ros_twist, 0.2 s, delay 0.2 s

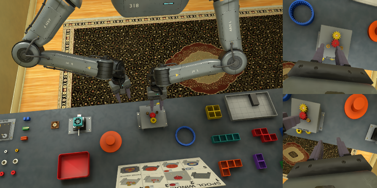R 275 -149 948, 28 11 -95, 38 -93 0, 44. L 329 17 903, 44 -1 -90, -1 -100 0, 38. Base. Camera 768 -125 1942, -45 6 -89, 10 99 1

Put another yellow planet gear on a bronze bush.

right_twist: {linear: {x: 0.000, y: 0.000, z: 0.000}, angular: {x: 0.00, y: 0.00, z: 0.00}}
right_gripper: {position: 0.044}
left_twist: {linear: {x: -0.098, y: 0.040, z: -0.079}, angular: {x: 0.02, y: 0.24, z: -0.08}}
left_gripper: {position: 0.045}
cmd_vel: {linear: {x: 0.000, y: 0.000}, angular: {z: 0.00}}
